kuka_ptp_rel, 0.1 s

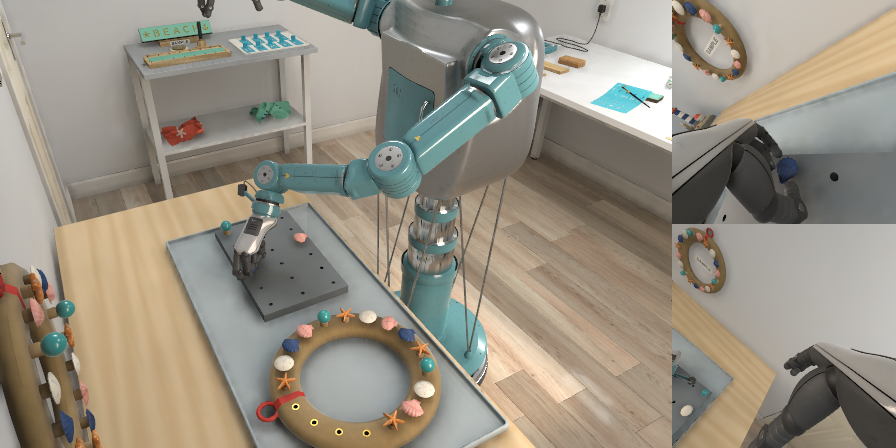R joints 114 33 -59 95 75 -111 55, 490 -170 535, 0 0 -100, 100 0 0, 96, tips 15 -12 123, 21 106 124, 4 106 125. L joints 62 5 -77 56 19 -83 99, 591 105 31, 1 1 -100, -74 -67 -2, 25, tips 17 -19 107, 16 -74 108, 6 -44 75. Torso joints 353. Base. Camera 838 1033 820, -37 -73 -57, -89 45 0

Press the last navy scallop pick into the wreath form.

L: GRIP(15.5)
L: SET_thumb({thumb_x 0.5, thumb_y -5.5, thumb_z 0.0})
L: SET_index({index_x 1.0, index_y 5.5, index_z 0.0})
